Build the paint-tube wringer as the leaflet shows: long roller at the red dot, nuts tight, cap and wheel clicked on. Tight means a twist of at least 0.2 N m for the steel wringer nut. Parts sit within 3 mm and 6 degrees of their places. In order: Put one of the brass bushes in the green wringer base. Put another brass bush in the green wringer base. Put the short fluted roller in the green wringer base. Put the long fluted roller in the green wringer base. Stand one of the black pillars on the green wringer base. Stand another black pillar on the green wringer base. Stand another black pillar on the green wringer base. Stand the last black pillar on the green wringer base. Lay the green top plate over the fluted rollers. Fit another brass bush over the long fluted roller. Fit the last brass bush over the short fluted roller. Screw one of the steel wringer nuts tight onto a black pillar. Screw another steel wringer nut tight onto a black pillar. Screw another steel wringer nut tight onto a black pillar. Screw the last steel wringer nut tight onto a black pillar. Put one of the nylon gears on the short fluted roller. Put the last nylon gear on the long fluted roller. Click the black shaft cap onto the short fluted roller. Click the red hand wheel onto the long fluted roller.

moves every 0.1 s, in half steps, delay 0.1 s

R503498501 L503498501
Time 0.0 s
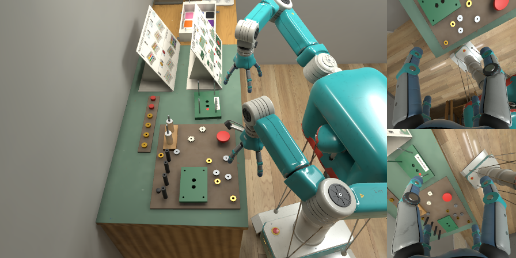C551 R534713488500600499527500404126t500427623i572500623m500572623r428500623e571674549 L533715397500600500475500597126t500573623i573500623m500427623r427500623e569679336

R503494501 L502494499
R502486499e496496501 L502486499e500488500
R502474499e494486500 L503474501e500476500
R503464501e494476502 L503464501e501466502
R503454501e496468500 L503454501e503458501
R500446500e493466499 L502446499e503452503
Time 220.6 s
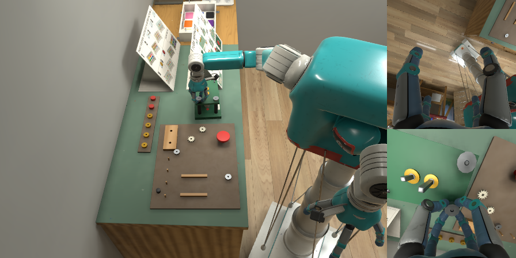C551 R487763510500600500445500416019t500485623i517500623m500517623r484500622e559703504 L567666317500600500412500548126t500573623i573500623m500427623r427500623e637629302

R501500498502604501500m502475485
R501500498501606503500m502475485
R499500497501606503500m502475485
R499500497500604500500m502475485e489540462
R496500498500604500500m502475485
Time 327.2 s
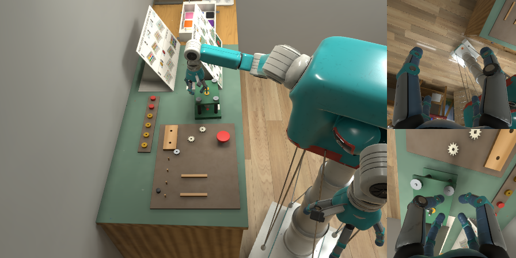C551 R485750513500600501415500553041t500473623i527500623m500527623r473500623e555708500 L567666317500600500412500548126t500573623i573500623m500427623r427500623e637629302

R454516408500482500500e459510488
R457518407499482502500e458516481
R460522406499482502500e456506486
R464524406500484500500e454506485
R467528405498484499500
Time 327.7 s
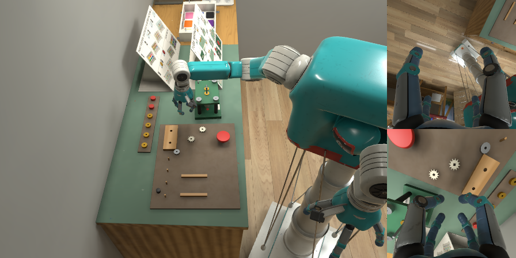C551 R471756486500600501407499537041t500473623i527500623m500527623r473500623e544710497 L567666317500600500412500548126t500573623i573500623m500427623r427500623e637629302

R471532405498482499500
R473534406500482500500
R478540410499484502500
R480544414499484502500
R488546435500486500500
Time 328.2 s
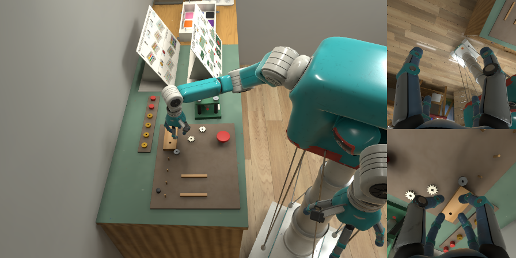C551 R464766460500600500402500522041t500473623i527500623m500527623r473500623e532715488 L567666317500600500412500548126t500573623i573500623m500427623r427500623e637629302

R493542457500488500500
R498534481
R500522496
R502512501
hold
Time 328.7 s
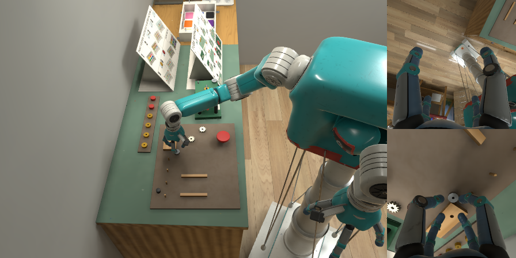C551 R462775452500600500401500516041t500473623i527500623m500527623r473500623e529719481 L567666317500600500412500548126t500573623i573500623m500427623r427500623e637629302

hold
hold
hold
R498508499
R499520497500502500500
R499532497500504500500
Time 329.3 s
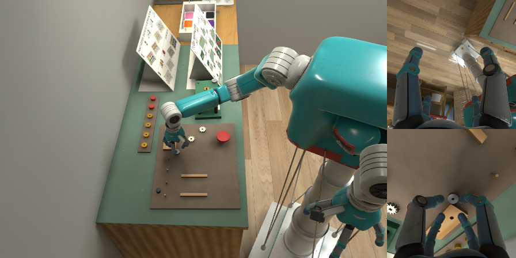C551 R462777452500600500401500516041t500473623i527500623m500527623r473500623e529720481 L567666317500600500412500548126t500573623i573500623m500427623r427500623e637629302

R498540499500506500500
R500536500
R500526500
R500514500
R502508501
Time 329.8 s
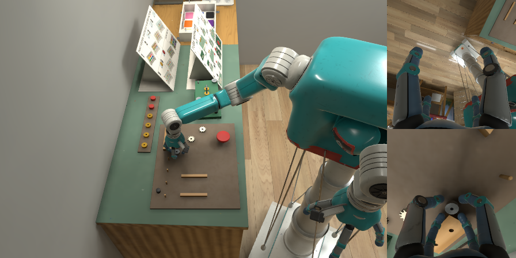C551 R462786452500600500402500519041t500473623i527500623m500527623r473500623e529722477 L567666317500600500412500548126t500573623i573500623m500427623r427500623e637629302

hold
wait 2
Rt500505500i495500500m500494500r505500500
hold
Rt500505500i495500500r505500500
Rt500505500i495500500m500494500r505500500
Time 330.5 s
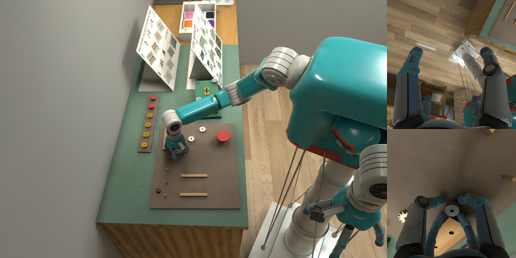C551 R462787452500600500402500519034t500476623i524500623m500524623r475500623e529722477 L567666317500600500412500548126t500573623i573500623m500427623r427500623e637629302

Rt500505500i495500500m500494500r505500500
Rt500505500i495500500m500494500r505500500
Rt500505500i494500500m500494500r506500500
Rt500501500i494500500m500499500r506500500
Rt500502499i498500499m500496498r503500499
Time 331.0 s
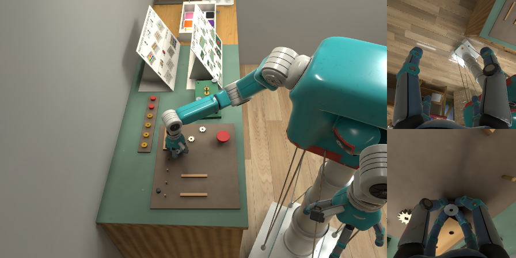C551 R462787452500600500402500519022t500482624i518500624m500518624r481500624e529722477 L567666317500600500412500548126t500573623i573500623m500427623r427500623e637629302

Rt500509496i489500494m500486493r512500494
Rt500515492i480500488m500478488r520500488
Rt500518490i475500485m500474484r525500485
R500494500i476500485
R500488500i477500486
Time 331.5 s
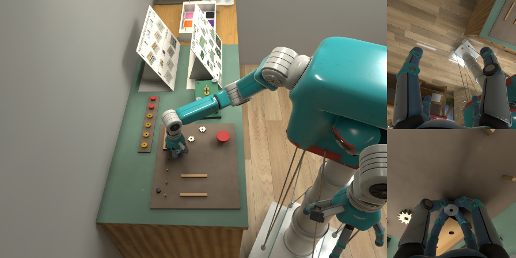C551 R462787452500600500402500519019t500484623i516500623m500516623r483500623e529722477 L567666317500600500412500548126t500573623i573500623m500427623r427500623e637629302

R500474500
R501458503
R505444513500494500500
R509438533500484500500
R516440556498478499500
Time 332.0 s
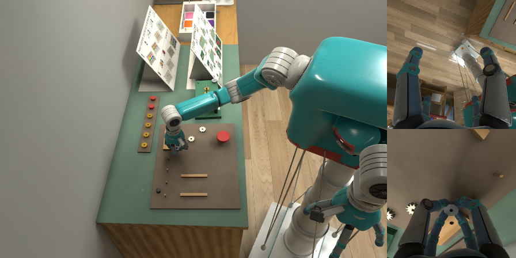C551 R462779452500600500401500517019t500484623i516500623m500516623r483500623e529720480 L567666317500600500412500548126t500573623i573500623m500427623r427500623e637629302

R520444575498474499500
R523452583500472500500
R525456589500474500500
R524458591501474498500
R525462593501474498500
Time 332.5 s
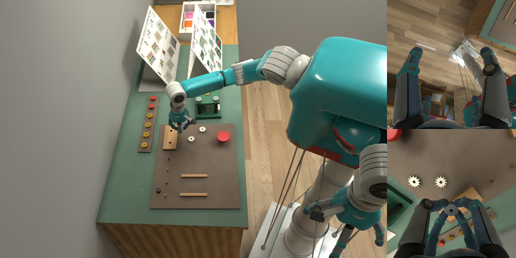C551 R468765472499600500400499494019t500484623i516500623m500516623r483500623e537709495 L567666317500600500412500548126t500573623i573500623m500427623r427500623e637629302

R526464596500472500500
R526468596498472499500
R528470597501474498500
R526472596501474498500e533466524
R526474596500472500500e532484512
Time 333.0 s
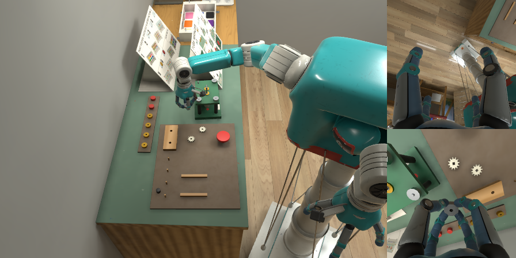C551 R474757495500600500404500471019t500484623i516500623m500516623r483500623e546696507 L567666317500600500412500548126t500573623i573500623m500427623r427500623e637629302

R526476596500472500500e529498504
R529480599500472500500e522498504
R527484599500470500500e514496502
R528490597501470498500e505494503
R526498596501470498500e497490505
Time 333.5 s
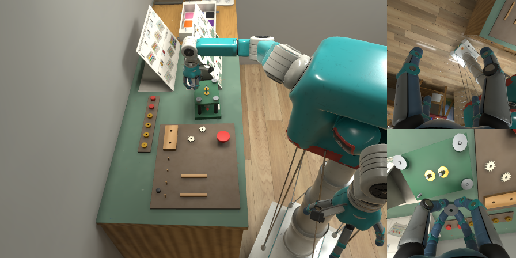C551 R482751523500600500416499446019t500484623i516500623m500516623r483500623e553694509 L567666317500600500412500548126t500573623i573500623m500427623r427500623e637629302

R520506580500472500500e493498501
R514518555500476500500e489508495
R509524528500484500500
R503522512
R503514503
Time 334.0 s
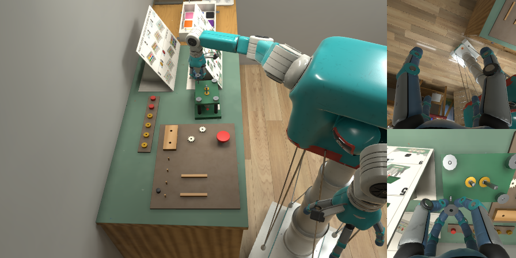C551 R487754541500600499430499429019t500484623i516500623m500516623r483500623e551694509 L567666317500600500412500548126t500573623i573500623m500427623r427500623e637629302

R500506500
hold
hold
hold
hold
R499500497
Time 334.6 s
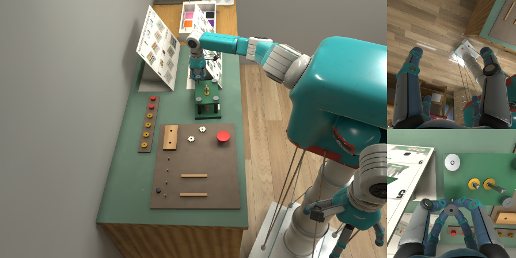C551 R487757542500600500431500428019t500484623i516500623m500516623r483500623e550695508 L567666317500600500412500548126t500573623i573500623m500427623r427500623e637629302

R497502497
R497508497
R498512499
R500512500
R500508500
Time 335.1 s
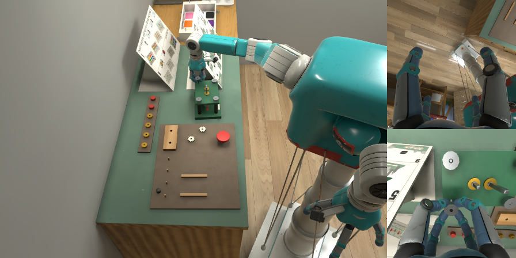C551 R486759541500600499431499428019t500484623i516500623m500516623r483500623e550696508 L567666317500600500412500548126t500573623i573500623m500427623r427500623e637629302

R502506501
hold
R500502500
hold
hold
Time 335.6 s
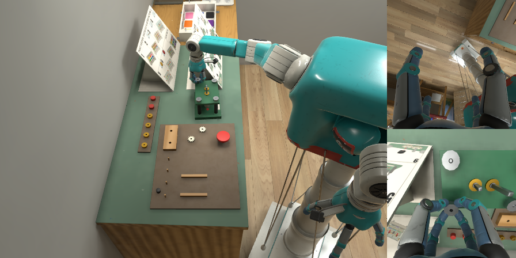C551 R486761541500600500431500428019t500484623i516500623m500516623r483500623e549696508 L567666317500600500412500548126t500573623i573500623m500427623r427500623e637629302

hold
R500506500m500476486r524500485
R500514500
R500512500
R500506500
hold
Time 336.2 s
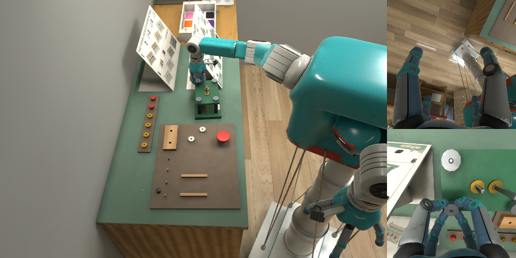C551 R486763541500600500431500428019t500484623i516500623m500516623r484500623e549697507 L567666317500600500412500548126t500573623i573500623m500427623r427500623e637629302

hold
hold
R498502499500522500500
R498502499500548500500
R498502499500576500500
R496502498502594501500
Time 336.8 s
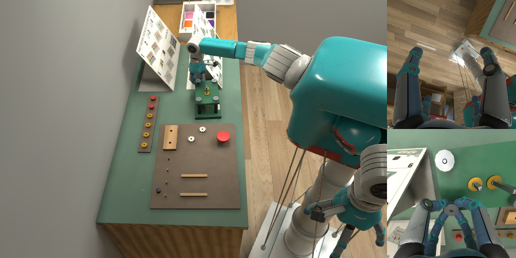C551 R486763541500600500420500440019t500484623i516500623m500516623r484500623e549698506 L568666317500600500412500548126t500573623i573500623m500427623r427500623e637629302

R496502498502604501500
R496502498499606502500
R496502498499606502500e488528479
R496502500502606501500
R494502499502606501500
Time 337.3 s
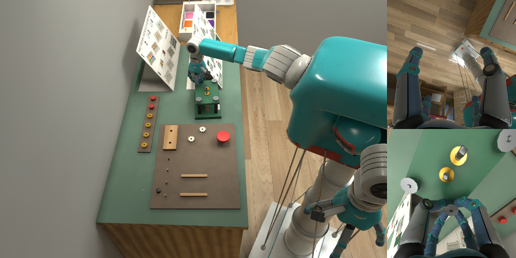C551 R486763541500600500402500517019t500484623i516500623m500516623r483500623e547703503 L568666317500600500412500548126t500573623i573500623m500427623r427500623e637629302

R494502499501604503500
R494502499501604503500
R493502501501604503500
R493502501499606502500
R495500502501606503500
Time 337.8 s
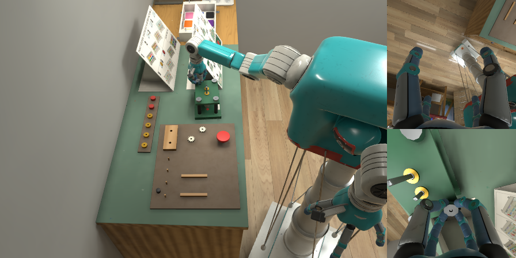C551 R486763541500600501458500591019t500484623i516500623m500516623r483500623e544708498 L568666317500600500412500548126t500573623i573500623m500427623r427500623e637629302

R495500502502606501500
R495500502502606501500
R495500502501606503500
R495500502501606503500
R495500502502604501500
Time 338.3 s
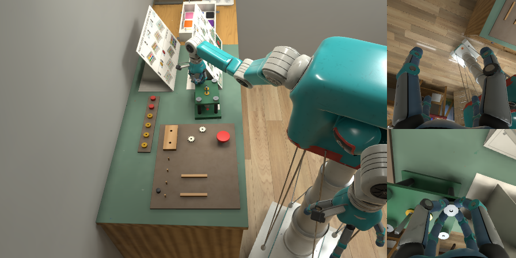C551 R486763541500600500559500581019t500484623i515500622m500516623r483500623e539713493 L568666317500600500412500548126t500573623i573500623m500427623r427500623e637629302

R497500503502598501500
R497500503502564501500
hold
hold
hold
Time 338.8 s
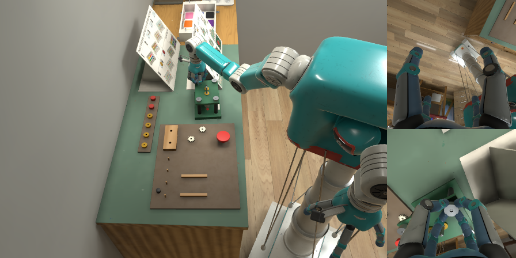C551 R486763541501600500596499528019t500484623i516500623m500516623r483500623e535715489 L568666317500600500412500548126t500573623i573500623m500427623r427500623e637629302

Rt500509496i488500494m500487494r513500494
R497500501t500499500i499500500m500499500r501500500
R498500499499496502500t500498500i501500500m500501500r499500500
R498502499500490500500t500497500i502500500m500502500r498500500
R498502499500474500500t500497499i503500499m500503499r497500499
R500500500500456500500t500495500i506500500m500506499r494500500
R502498501500430500500t500495500i506500500m500506499
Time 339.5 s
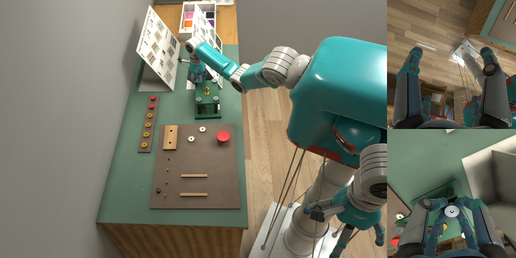C551 R486764541500600500593500538026t500481623i518500623m500520624r480500623e536715489 L567666317500600500412500548126t500573623i573500623m500427623r427500623e637629302

R502498501498404499500
R502498501498394499500m500501500r499500500
R502498501498390499500
R500498500498390499500
R500496500500390500500
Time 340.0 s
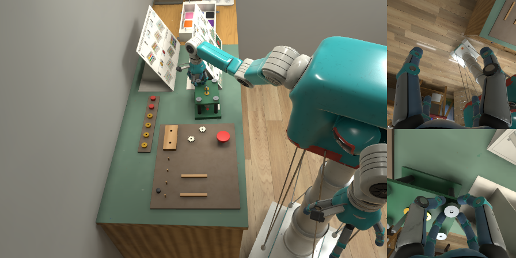C551 R486764541500600500534500594036t500476623i524500623m500525623r476500623e541712494 L567666317500600500412500548126t500573623i573500623m500427623r427500623e637629302

R500498500500390500500
R502498501498390499500
R501498503498390499500
R500498500498390499500
R500498500498388499500
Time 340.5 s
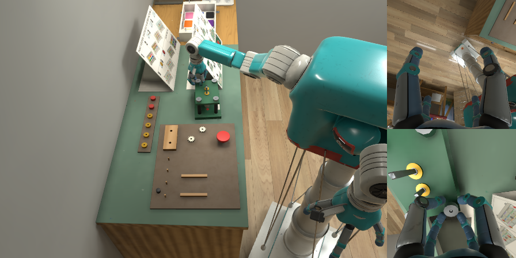C551 R486763541500600500438500579035t500476623i524500623m500525623r476500623e546706500 L567666317500600500412500548126t500573623i573500623m500427623r427500623e637629302

R500498500498390499500e507484514
R502498501498390499500
R502498501498392499500
R500496500500392500500
R500498500500390500500
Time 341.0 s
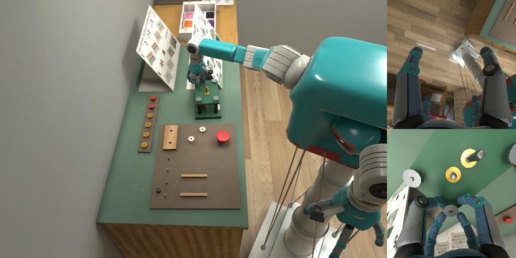C551 R486763541500600500401500489035t500476623i524500623m500524623r476500623e548701505 L567666317500600500412500548126t500573623i573500623m500427623r427500623e637629302

R500498500499390497500
R499498502499390497500
R501498503498390499500
R502498501498398499500
R502498501500434500500
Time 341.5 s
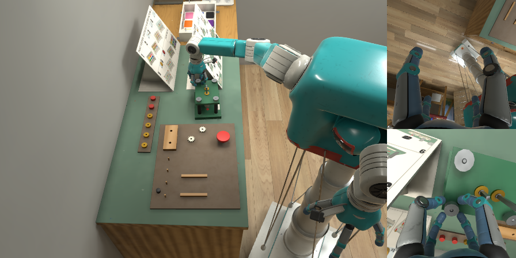C551 R486763541500600500457500410035t500476623i524500623m500524623r476500623e549695508 L567666317500600500412500548126t500573623i573500623m500427623r427500623e637629302

R500498500500476500500
R500498500500496500500
hold
Rt500503500i496500500m500496500r504500500
Rt500504500m500495500r505500500
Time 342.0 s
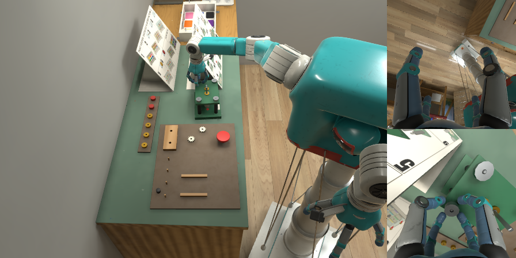C551 R486763541500600500485500401035t500476623i524500623m500524623r476500623e549693509 L567666317500600500412500548126t500573623i573500623m500427623r427500623e637629302

Rt500504500i495500500m500495500r505500500
R500498500500502500500t500504500i495500500m500495500r505500500
R500498500500504500500t500504500i495500500m500495500r505500500
R500498500500506500500t500504500i495500500m500495500r505500500
R500498500500506500500t500502499i496500498m500496498r504500498e500508496
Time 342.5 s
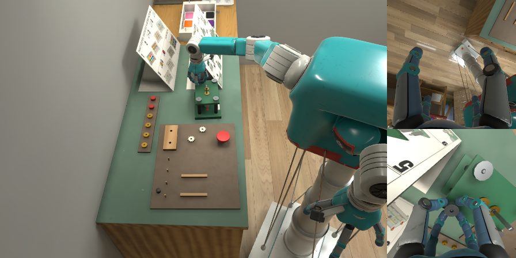C551 R486763541500600500483500401024t500481623i519500624m500519624r482500624e549694509 L567666317500600500412500548126t500573623i573500623m500427623r427500623e637629302

R500498500500512500500t500508496i486500493m500487493r513500493
R500498500499524502500t500514492i478500487m500478487r522500487
R500498500499542502500t500511494i483500491m500483491r517500491
R500496500500560500500m500484492
R500496500500580500500t500510495
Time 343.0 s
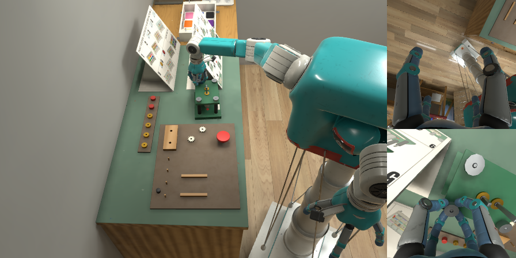C551 R486764541500600500459500409020t500483622i517500623m500516622r484500623e549695508 L567666317500600500412500548126t500573623i573500623m500427623r427500623e637629302

R500496500502596501500
R500496500502604501500
R500496500502604501500
R500496500502604501500
R500496500501606503500e493526481
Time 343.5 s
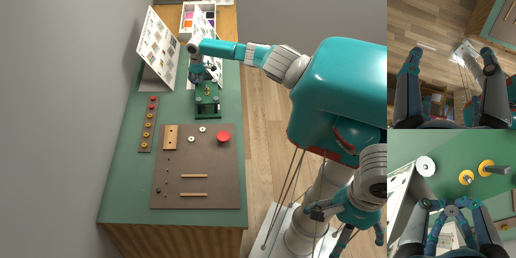C551 R486764541500600500406500466020t500483622i517500623m500516622r484500623e548699506 L567666317500600500412500548126t500573623i573500623m500427623r427500623e637629302

R500496500501606503500
R498496499500606500500
R498496499500606500500t500512494i482500490m500482490r518500490
R498496499502606501500t500513493i480500489m500480489r521500488
R498496499502606501500t500515492i478500487m500478487r523500486
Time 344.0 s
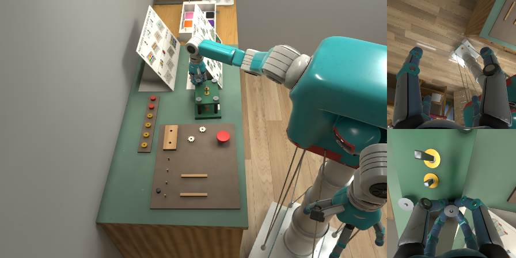C551 R486764541500600500425500566020t500483622i517500622m500516622r484500623e546705501 L567666317500600500412500548126t500573623i573500623m500427623r427500623e637629302

R498496499501606503500
R498494499501606503500
R498494499502606501500
R498494499502606501500
R498494499502606501500
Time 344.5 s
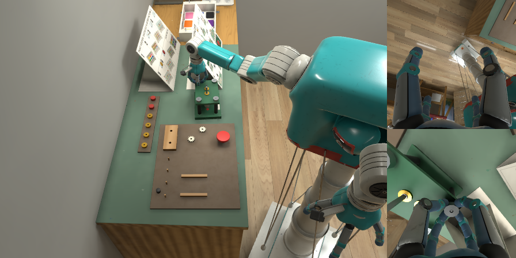C551 R486764541500600500513500599020t500483622i517500622m500516622r484500623e543710496 L567666317500600500412500548126t500573623i573500623m500427623r427500623e637629302

R498494499502606501500
R497494501502606501500
R497494501502606501500
R497494501502598501500
R497494501502562501500
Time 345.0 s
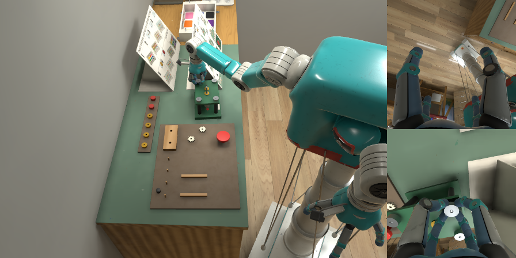C551 R487764541501600500585500553020t500483622i517500622m500516622r484500622e537714491 L567666317500600500412500548126t500573623i573500623m500427623r427500623e637629302

R497494501502524501500
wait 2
Rt500511495i483500492m500483491r518500491
R498494499500496500500t500504498i494500497m500494497r506500497
R500494500500492500500t500499500i501500500m500501500r499500500
R500494500500486500500t500498500i502500500m500502500r498500500
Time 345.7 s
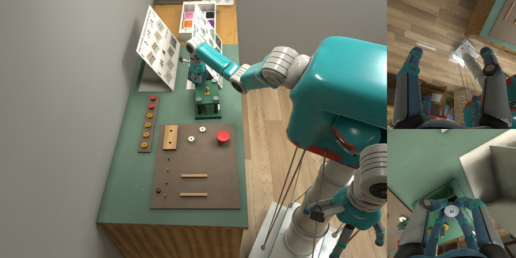C551 R487764541500600500596500527021t500483622i517500623m500517623r484500623e536715489 L567666317500600500412500548126t500573623i573500623m500427623r427500623e637629302

R500496500500474500500t500497500i503500500m500502500r497500500
R500496500500456500500t500496500i503500500m500503500r496500500
R500498500500428500500t500494501i505500500m500506500r493500500
R501498503500404500500i505500500m500507499
R501500503498392499500m500504500
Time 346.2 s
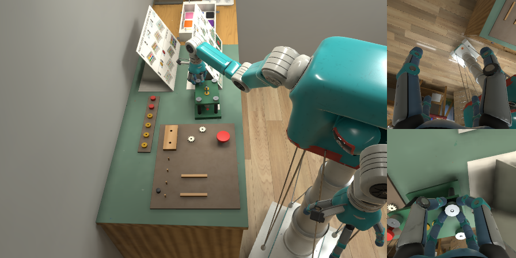C551 R486763541500600500586500551029t500479622i521500623m500521623r479500623e538714491 L567666317500600500412500548126t500573623i573500623m500427623r427500623e637629302

R502498501498390499500t500498500
R500498500498392499500
R500498500498390499500
R500498500500390500500
R502498501500390500500
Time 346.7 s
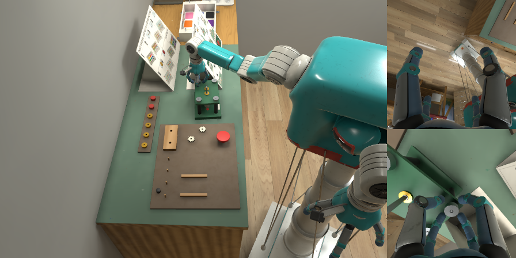C551 R486763541500600500494500600038t500474623i526500623m500526623r474500623e543709497 L567666317500600500412500548126t500573623i573500623m500427623r427500623e637629302

R502498501498392499500
R500498500498392499500e509482515
R500498500498390499500
R500498500499390497500
R502498501499392497500
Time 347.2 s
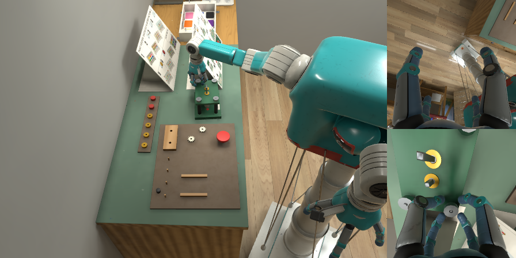C551 R486764541500600500418500557039t500474623i526500623m500526623r474500623e547704502 L567666317500600500412500548126t500573623i573500623m500427623r427500623e637629302

R502498501498390499500
R502498501498390499500
R500496500500390500500
R500498500498390499500e502486510
R500498500498390499500
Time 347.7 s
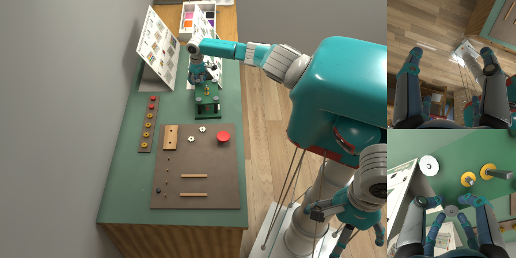C551 R486763541500600500413500451039t500474623i526500623m500526623r474500623e549698506 L567666317500600500412500548126t500573623i573500623m500427623r427500623e637629302

R502498501498390499500
R501498503500398500500
R501498503500436500500
R500498500500478500500
hold
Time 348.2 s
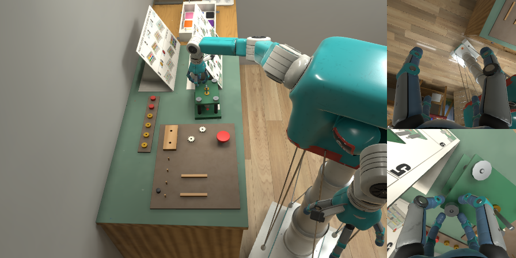C551 R486763541500600500482500402039t500474623i526500623m500526623r474500623e549694509 L567666317500600500412500548126t500573623i573500623m500427623r427500623e637629302

R500498500500500500500
Rt500504500i496500500m500496500r504500500
Rt500505500m500495500r505500500
Rt500505500i495500500m500495500
R500498500500502500500t500505500i495500500m500495500r505500500
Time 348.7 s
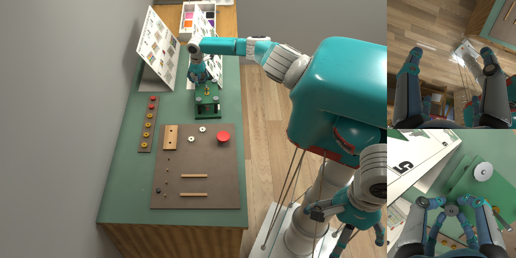C551 R486763541500600500484500401032t500478623i523500623m500523623r477500623e549694509 L567666317500600500412500548126t500573623i573500623m500427623r427500623e637629302

R500498500500504500500t500505500i495500500m500495500r505500500
R500498500500504500500t500505500i495500500m500495500r505500500
R502498501500508500500t500500499i495500500m500494500r505500500
R502498501500514500500t500504498i494500497m500493497r506500497
R500498500500522500500t500511494i485500492m500484491r515500492
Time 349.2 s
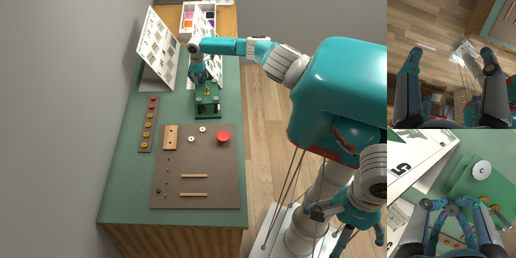C551 R486763541500600500480500402024t500482624i519500624m500519624r481500624e549694509 L567666317500600500412500548126t500573623i573500623m500427623r427500623e637629302

R500498500500540500500t500517492i478500487m500477486r523500486
R502498501500560500500t500517491i477500486m500477486r523500486
R500496500500580500500i478500487
R500496500502596501500
R500496500502604501500e498524486
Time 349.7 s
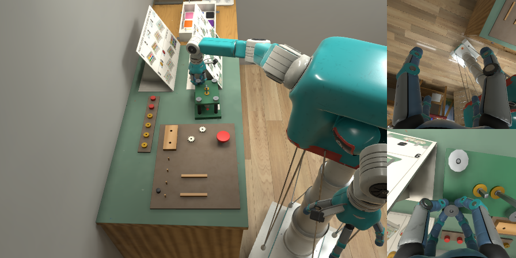C551 R486764541500600500433500426020t500483622i517500622m500517623r483500622e549696508 L567666317500600500412500548126t500573623i573500623m500427623r427500623e637629302

R500496500501606503500
R500496500501608503500
R500496500502606501500
R500496500500606500500
R500496500501606503500
